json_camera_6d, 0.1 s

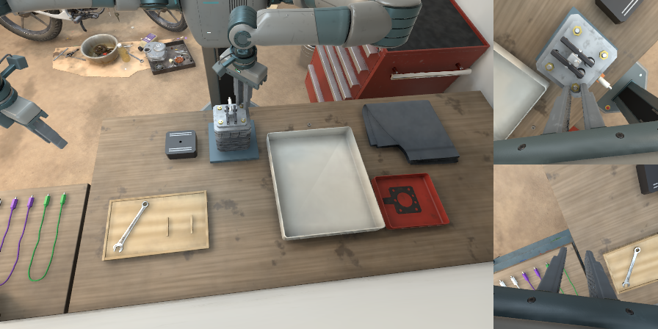R -525 -66 673, -2 44 90, 91 38 -16, 33. L -12 -200 798, -2 44 90, -81 -53 24, 18. Base. Camera 813, 2 -44 -90
{"right": {"position": [-0.525, -0.066, 0.673], "rotation": [0.412, -0.814, 0.410, 0.911, 0.380, -0.162], "gripper": 0.033}, "left": {"position": [-0.012, -0.200, 0.798], "rotation": [-0.581, 0.726, -0.367, -0.814, -0.529, 0.242], "gripper": 0.018}, "base": [0.000, 0.000, 0.000]}

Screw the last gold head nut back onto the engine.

{"right": {"position": [-0.525, -0.066, 0.673], "rotation": [0.412, -0.814, 0.409, 0.911, 0.380, -0.162], "gripper": 0.033}, "left": {"position": [-0.016, -0.201, 0.798], "rotation": [-0.084, 0.896, -0.437, -0.996, -0.083, 0.021], "gripper": 0.018}, "base": [0.000, 0.000, 0.000]}
